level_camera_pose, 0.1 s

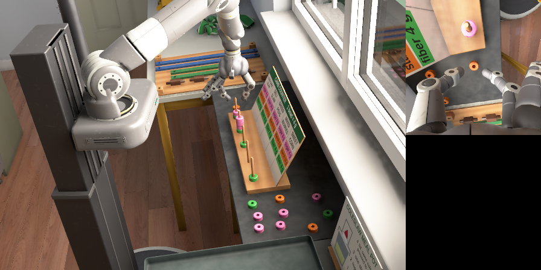R 19 1014 1729, 0 100 -1, -98 0 17, 40, tips 0 -33 176, 30 122 160, 0 30 178, -30 125 156. Camera 1083, -6 56 82, 99 11 0
R505753682500600499402500517040t500500500i500500500m500500500r500500500

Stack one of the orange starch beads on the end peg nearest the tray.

R504757684500600500402500518040i500504496
